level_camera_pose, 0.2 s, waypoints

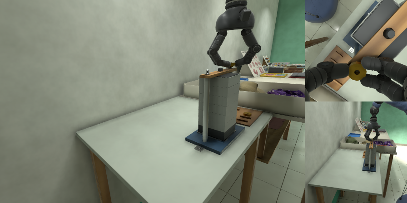R 265 55 539, 0 100 -1, -99 0 16, 17, tips 0 -22 159, 15 17 160, -15 18 159. Camera 286, -2 29 96, 100 6 0
R566514385500600499401500516017t500500500i500500500m500500500

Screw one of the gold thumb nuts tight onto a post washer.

R566514384500600499408500540002t500506498i500496499m500494498
